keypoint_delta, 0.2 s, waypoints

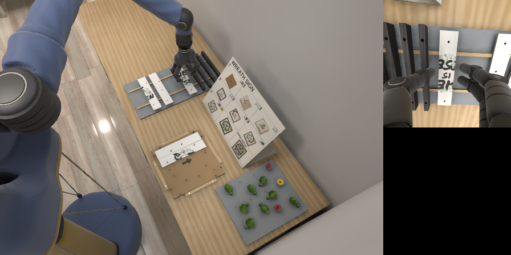R -49 1117 965, 0 100 -1, -89 -1 -45, 49, tips 0 -36 177, 15 35 178, -15 35 178. Base. Camera 1187, -1 87 50, 100 2 0

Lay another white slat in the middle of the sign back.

R502525500497501500497500500t500500500i500500500m500500500 B500500500
